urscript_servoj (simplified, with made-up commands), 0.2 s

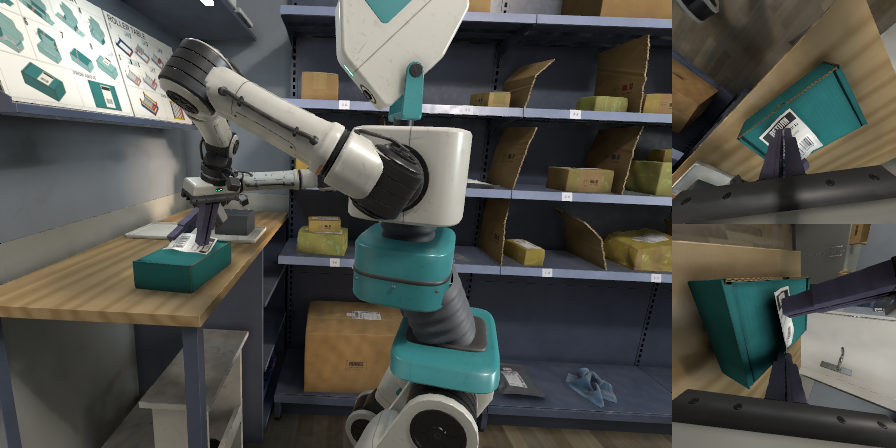R joints 79 18 -83 50 -45 54 -161, 639 48 83, 11 86 -50, 6 49 87, 0. L joints 119 18 -120 93 101 -58 53, 548 49 89, 32 -9 -94, 29 96 1, 4. Torso joints 313. Base. Camera -68 782 339, 33 -92 -21, -94 -34 4
right: servoj([1.3867, 0.3093, -1.4514, 0.8771, -0.7787, 0.9480, -2.8136])
right: rq_move(254)
left: servoj([2.0771, 0.3106, -2.0989, 1.6220, 1.7702, -1.0072, 0.9248])
left: rq_move(248)
set_torso([0.313])
set_base([0.000, 0.000, 0.0000])

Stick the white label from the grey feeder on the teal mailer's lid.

right: servoj([1.3893, 0.3065, -1.4533, 0.8739, -0.7800, 0.9497, -2.8108])
right: rq_move(255)
left: servoj([2.0634, 0.3077, -2.1160, 1.6274, 1.7536, -0.9811, 0.9353])
left: rq_move(241)
set_torso([0.312])
set_base([0.000, 0.000, -0.0002])
